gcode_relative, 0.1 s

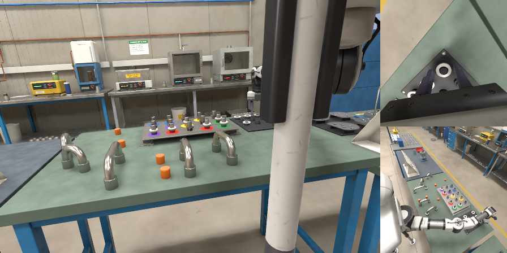R 915 -210 30, 1 0 -100, -52 -85 0, 47. Base. Camera -144 342 313, 95 -14 -29, -17 -98 -6

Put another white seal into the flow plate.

G4 P0
